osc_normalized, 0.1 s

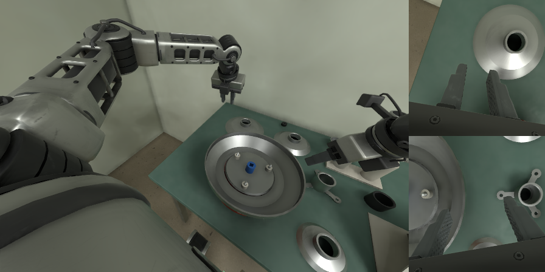R 457 -89 195, 26 26 -93, 72 -70 0, 68. L 586 262 189, 33 6 -94, 17 -98 0, 27. Base. Head 35 45. Camera 107 47 489, 58 41 -71, 57 -82 0

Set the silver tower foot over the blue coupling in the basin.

[0.058, -0.112, -0.086, 0.025, -0.040, -0.166, -0.23, 0.000, 0.000, 0.000, 0.000, 0.000, 0.000, 0.51, 0.000, 0.000, 0.000, 0.000, 0.000]
